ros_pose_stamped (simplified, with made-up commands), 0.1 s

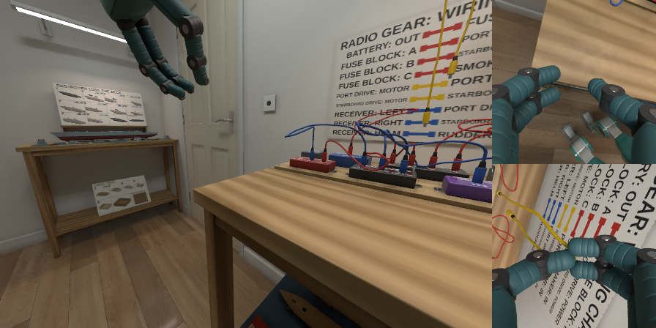R 605 -448 445, 53 -23 -82, 80 -19 57, 0, tips 0 -8 129, 12 3 130, -12 3 130. L 450 83 191, 33 -46 -82, -58 -79 21, 26, tips 0 22 145, 12 -21 146, -12 -21 147. Base. Head 0 13. Camera 190 0 124, 98 0 -22, 0 -100 0
right_pose: {position: {x: 0.6050, y: -0.4485, z: 0.4447}, orientation: {x: 0.758, y: 0.577, z: 0.150, w: 0.263}}
right_gripper: {position: 0.0000}
right_thumb: {thumb_x: 0.0000, thumb_y: -0.0076, thumb_z: 0.1293}
right_index: {index_x: 0.0115, index_y: 0.0033, index_z: 0.1302}
right_middle: {middle_x: -0.0115, middle_y: 0.0032, middle_z: 0.1304}
left_pose: {position: {x: 0.4498, y: 0.0825, z: 0.1915}, orientation: {x: 0.915, y: -0.271, z: 0.235, w: 0.184}}
left_gripper: {position: 0.0257}
left_thumb: {thumb_x: 0.0000, thumb_y: 0.0221, thumb_z: 0.1453}
left_index: {index_x: 0.0115, index_y: -0.0208, index_z: 0.1464}
left_middle: {middle_x: -0.0115, middle_y: -0.0207, middle_z: 0.1468}
base: {forward: 0.0000, left: 0.0000, turn_left: 0.000}
head: {pan: 0.000, tilt: 0.219}

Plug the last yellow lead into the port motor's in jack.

right_pose: {position: {x: 0.6050, y: -0.4485, z: 0.4448}, orientation: {x: 0.758, y: 0.577, z: 0.150, w: 0.263}}
right_thumb: {thumb_x: 0.0000, thumb_y: -0.0035, thumb_z: 0.1267}
right_index: {index_x: 0.0115, index_y: 0.0006, index_z: 0.1287}
right_middle: {middle_x: -0.0115, middle_y: -0.0006, middle_z: 0.1289}
left_gripper: {position: 0.0258}
left_thumb: {thumb_x: 0.0000, thumb_y: 0.0222, thumb_z: 0.1453}
left_index: {index_x: 0.0115, index_y: -0.0209, index_z: 0.1464}
left_middle: {middle_x: -0.0115, middle_y: -0.0208, middle_z: 0.1467}
base: {forward: 0.0000, left: 0.0002, turn_left: 0.000}
